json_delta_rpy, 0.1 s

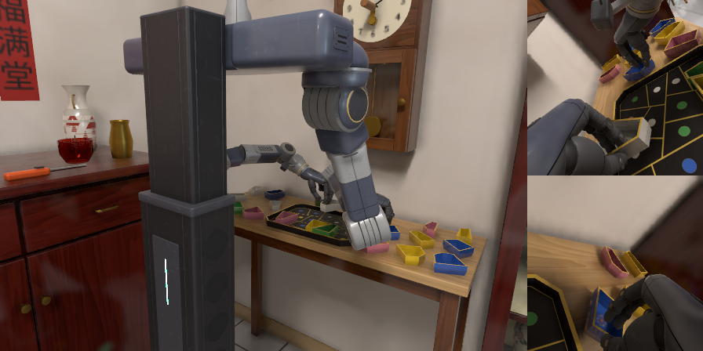R 536 -161 45, 15 -17 -97, 66 -72 22, 12, tips 15 33 125, 24 61 125, 6 60 125, -10 41 66, -22 40 59. L 589 73 62, 7 -26 -96, -24 93 -27, 0, tips 15 -40 124, 24 -54 126, 6 -55 125, -10 -42 56, -22 -42 51. Base. Camera -550 -532 452, 77 60 -22, 62 -79 1

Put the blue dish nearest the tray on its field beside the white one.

{"right": {"position": {"x": 0.1, "y": 0.3, "z": -4.6}, "rotation": {"roll": 0.0, "pitch": -0.2, "yaw": 0.0}}, "left": {"position": {"x": 0.1, "y": 0.4, "z": -5.9}, "rotation": {"roll": 0.0, "pitch": 0.0, "yaw": 0.3}}}
